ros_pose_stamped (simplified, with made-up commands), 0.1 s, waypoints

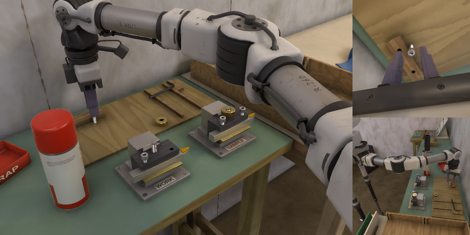R 903 -121 853, 0 0 -100, -91 42 0, 30. Base. Camera 291 246 1267, 57 -61 -55, -74 -67 -2
pose: {position: {x: 0.9027, y: -0.1213, z: 0.8526}, orientation: {x: -0.540, y: 0.842, z: -0.001, w: 0.001}}
gripper: {position: 0.0299}
base: {forward: 0.0000, left: 0.0000, turn_left: 0.000}

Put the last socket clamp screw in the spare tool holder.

pose: {position: {x: 0.9022, y: -0.1216, z: 0.8412}, orientation: {x: -0.538, y: 0.843, z: -0.002, w: 0.001}}
base: {forward: -0.0001, left: -0.0001, turn_left: 0.000}
